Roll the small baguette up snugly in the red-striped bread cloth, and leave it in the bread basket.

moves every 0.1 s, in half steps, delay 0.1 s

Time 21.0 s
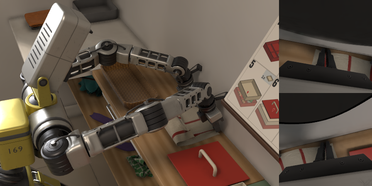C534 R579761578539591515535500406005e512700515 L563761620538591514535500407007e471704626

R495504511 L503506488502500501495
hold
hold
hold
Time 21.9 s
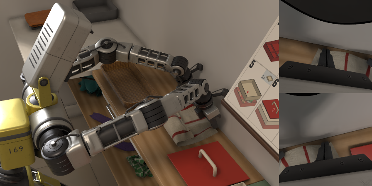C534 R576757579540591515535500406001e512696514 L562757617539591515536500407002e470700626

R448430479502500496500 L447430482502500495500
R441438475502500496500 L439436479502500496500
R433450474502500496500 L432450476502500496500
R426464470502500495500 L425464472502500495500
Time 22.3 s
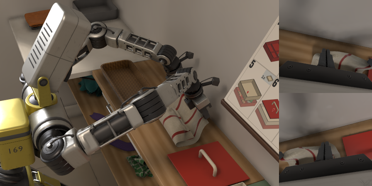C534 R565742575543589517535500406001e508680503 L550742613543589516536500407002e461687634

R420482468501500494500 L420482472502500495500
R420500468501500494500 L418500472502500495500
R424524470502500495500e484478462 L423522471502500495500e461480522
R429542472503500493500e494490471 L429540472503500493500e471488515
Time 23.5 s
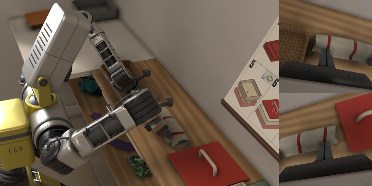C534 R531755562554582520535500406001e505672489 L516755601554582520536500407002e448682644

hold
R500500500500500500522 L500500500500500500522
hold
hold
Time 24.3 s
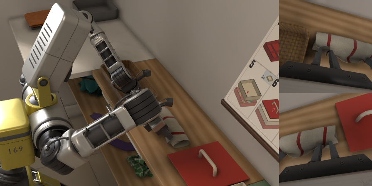C534 R530755561553582520535500406023e504672489 L515755601553582520536500407024e448682644

R451450458495500515500 L471458482487472509500
R454438442494500519500 L489456482482452510500
R458434433492500523500 L505460480480444511500e520476465
R460434433490500522500 L513464482478442510500e523482464
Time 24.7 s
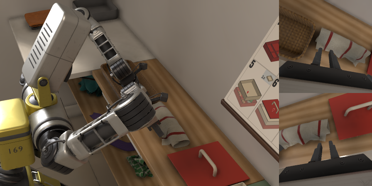C534 R520743551543589517535500406023e500668478 L511746597542588523558494419024e447677641

R467446448492500518500 L521476483478442510500e528492467
R474460462494500513500 L528488482478444510500e533502467
R488478479497500507500 L534496483478444510500
L536498483478442510500
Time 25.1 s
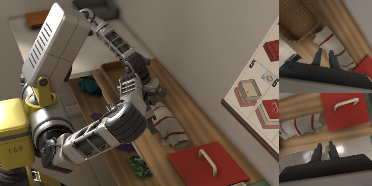C534 R514733541533594513535500406023e494666464 L516741593525594522587488452024e453675634

R500500500499500502500 L537498482478442510500
L537498482478444510500
L540498481478444510500
L540498481479444508500
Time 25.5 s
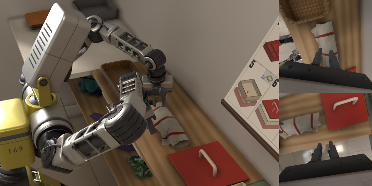C534 R513732540532594512535500406023e494667463 L524741589509599514600492495024e461679626

L538496480479444508500
L534496483481450507500
L520498489489470504500
L508500497
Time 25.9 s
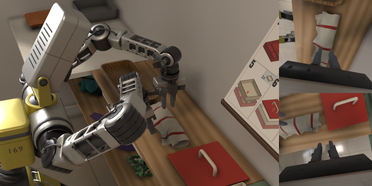C534 R514733540532594512535500406023e494667463 L531740585500600501594500534024e467684620

R500500500
L500500500500500500500
hold
L500500500500500500540
L499500502500502500540
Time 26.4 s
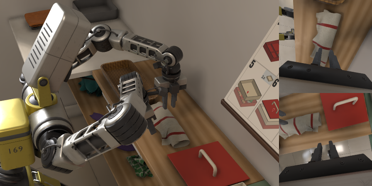C534 R514733540532594512535500406023e494667463 L532740585500600500593500536024e468685619

L499500502500502500540
L500500500500500500526
hold
hold
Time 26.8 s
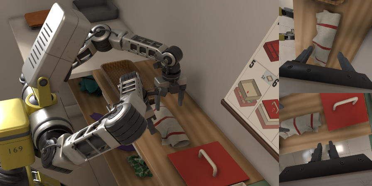C534 R514733540532594512535500406023e494667463 L532740585500600500594500535083e468685619

L500504500
L496524498
L492546499500502500500e499508511
L492564499
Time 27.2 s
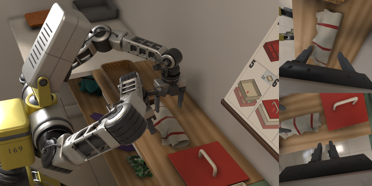C534 R514733540532594512535500406023e494667463 L531744585500600500594500535083e468685619

L495572498
L498564499
L500546500
L500524500
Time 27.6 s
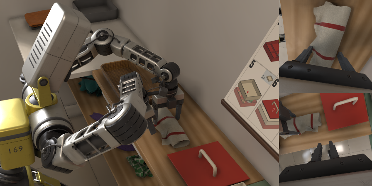C534 R514733540532594512535500406023e494667463 L530757584500600500594500535083e469690622

hold
hold
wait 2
L500498500500500500497
hold
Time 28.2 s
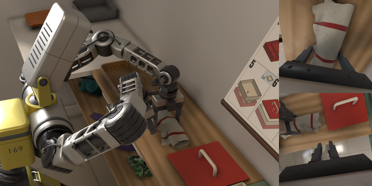C534 R514733540532594512535500406023e494667463 L530759584500600500594500535083e470691622

hold
L500500500500500500497
hold
L500500500500500500497
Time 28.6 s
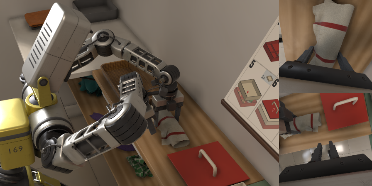C534 R514733540532594512535500406023e494667463 L530759584500600500594500535077e470691622

hold
L500500500500500500497
hold
L500500500500500500497
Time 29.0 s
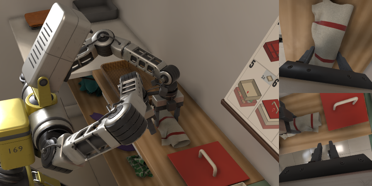C534 R514733540532594512535500406023e494667463 L530759584500600500594500535071e470691622

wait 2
L500496500
L500472500
L500442500
L500416500500500500497
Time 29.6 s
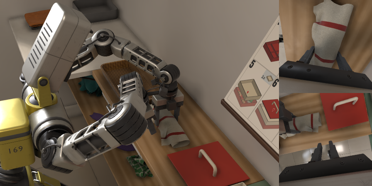C534 R514733540532594512535500406023e494667463 L530757584500600500594500535069e469690622

L498404505
L483412527
L469432554e459462536
L459464576500498500500e449474558
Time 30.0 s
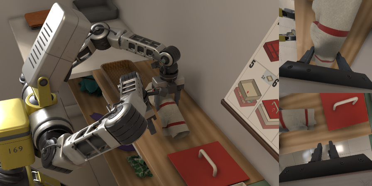C534 R514733540532594512535500406023e494667463 L529738587500600500594500534068e466683622

L451490588e444488571
L449504593e440500574
L449506593e438504568
L450506591500498500500e438508564
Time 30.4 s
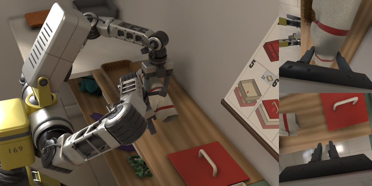C534 R514733540532594512535500406023e494667463 L519734605500600500594500535068e453680636

L450504591e436510559
L449506593501498503500e437514552
L449506593e437516546
L449504593500498500500e434518543
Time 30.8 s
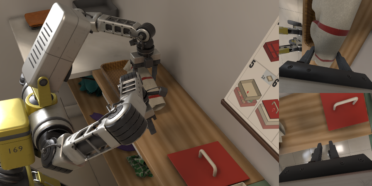C534 R514732540532594512535500406023e494667463 L508735625500600500593500536068e440682650

L448504591
L450506590
L453506584
L462504569502498501500
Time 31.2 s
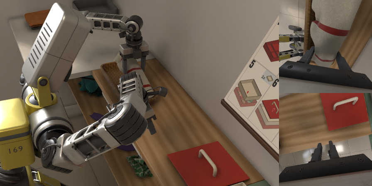C534 R514733540532594512535500406023e494667463 L497737645501600500593500537068e425687658

L474502547
L487500525
hold
hold
